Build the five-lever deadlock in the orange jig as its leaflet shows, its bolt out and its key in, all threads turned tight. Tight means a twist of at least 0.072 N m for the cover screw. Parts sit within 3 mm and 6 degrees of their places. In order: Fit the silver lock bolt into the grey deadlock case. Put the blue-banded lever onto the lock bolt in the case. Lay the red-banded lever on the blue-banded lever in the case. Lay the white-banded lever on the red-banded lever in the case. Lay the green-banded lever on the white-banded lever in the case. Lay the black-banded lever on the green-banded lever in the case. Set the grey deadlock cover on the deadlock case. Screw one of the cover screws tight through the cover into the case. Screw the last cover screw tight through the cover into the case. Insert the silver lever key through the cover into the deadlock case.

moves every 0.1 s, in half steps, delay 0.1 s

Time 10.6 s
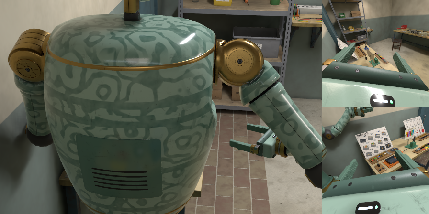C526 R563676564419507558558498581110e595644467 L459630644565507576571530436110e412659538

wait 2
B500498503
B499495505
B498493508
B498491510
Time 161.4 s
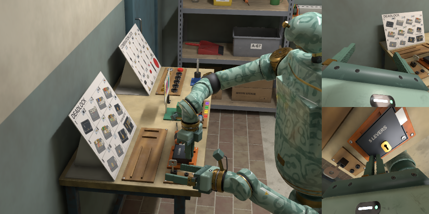C526 R526732618500600500566500575008e550683686 L509694539409507540540530586110e624723512

R501502501499616501500e496486504
R501502501500616503500
R500502503500614500500
R500502503500616500500
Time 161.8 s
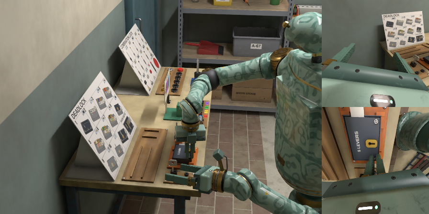C526 R526732618500600500600500499008e549679686 L509694539409507540540530586110e624723512

R500502503501616501500
R500502503501616501500
R500502503501614501500e496488502
R500502503501616501500
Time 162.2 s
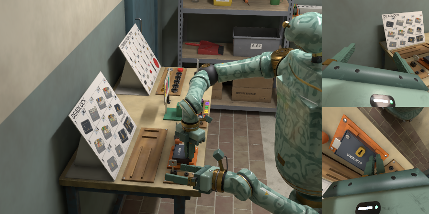C526 R526732618500600500564500423008e547674687 L509694539409507540540530586110e624723512

R500502503500616503500
R500502503500614503500
R499502504500616500500
R499502504500616500500
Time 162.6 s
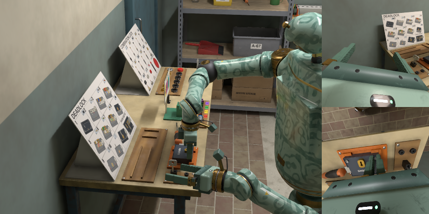C526 R526732618500600500484500401008e546670687 L509694539409507540540530586110e624723512

R499502504501580501500
R499502504501536501500
hold
hold
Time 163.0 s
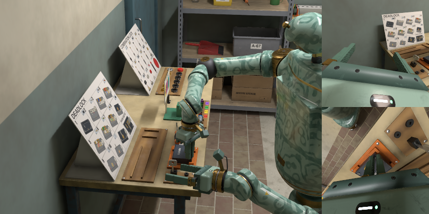C526 R526732618501600500432500427008e546667687 L509694539409507540540530586110e624723512

R500500500500500500500
hold
hold
hold
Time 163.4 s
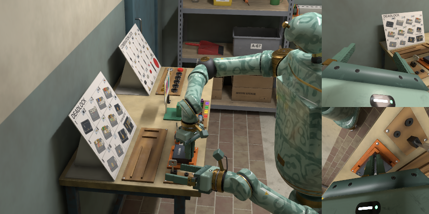C526 R526732618501600500431500428008e546667687 L509694539409507540540530586110e624723512

hold
R500500503500500500510
R500500503500500500508
hold
hold
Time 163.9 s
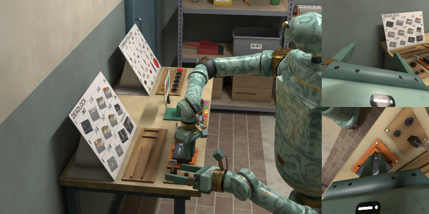C526 R526732618501600499431500428016e546667687 L509694539409507540540530586110e624723512

R500500500501472501500
R501500501501426501500
R501500501500394500500
R501500501501386499500
